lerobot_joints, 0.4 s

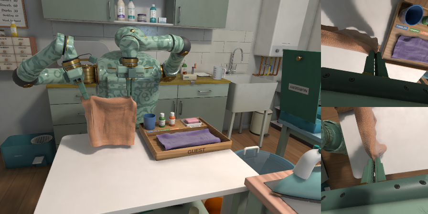R joints 108 59 -62 110 -114 131 -79, 458 -245 257, 0 29 -96, 100 -1 0, 5. L joints 139 0 -100 79 160 -107 109, 463 -60 260, 0 0 -100, 0 100 0, 4. Torso joints 209. Base. Camera 1315 -214 495, -89 31 -32, 32 95 4
{"right_j1.pos": 108.1, "right_j2.pos": 58.5, "right_j3.pos": -61.7, "right_j4.pos": 109.8, "right_j5.pos": -114.3, "right_j6.pos": 131.4, "right_j7.pos": -78.6, "right_grip.pos": 5, "left_j1.pos": 139.2, "left_j2.pos": 0.1, "left_j3.pos": -100.1, "left_j4.pos": 79.3, "left_j5.pos": 160.1, "left_j6.pos": -106.5, "left_j7.pos": 109.3, "left_grip.pos": 4, "t1.pos": 208.8, "forward.pos": 0.0, "left.pos": 0.0, "turn_left.pos": 0.0}

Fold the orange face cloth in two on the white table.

{"right_j1.pos": 108.1, "right_j2.pos": 58.5, "right_j3.pos": -61.7, "right_j4.pos": 109.8, "right_j5.pos": -114.3, "right_j6.pos": 131.4, "right_j7.pos": -78.7, "right_grip.pos": 0, "left_j1.pos": 139.3, "left_j2.pos": 0.1, "left_j3.pos": -100.1, "left_j4.pos": 79.2, "left_j5.pos": 160.1, "left_j6.pos": -106.5, "left_j7.pos": 109.4, "left_grip.pos": 0, "t1.pos": 208.8, "forward.pos": 0.0, "left.pos": 0.1, "turn_left.pos": 0.0}
